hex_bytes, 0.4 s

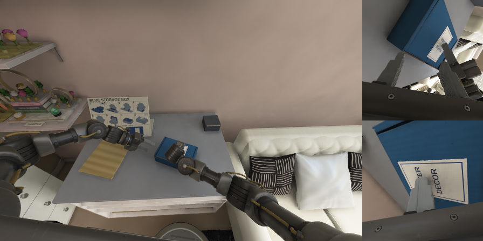R -6 700 427, 11 81 57, -36 57 -74, 0. L -187 638 412, 70 70 11, 70 -71 11, 60. Base. Head 6 45. Camera 792, 0 71 70, 100 0 0

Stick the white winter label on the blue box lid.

7F991E6F4800800800FFF800800800800800800738800800800800800
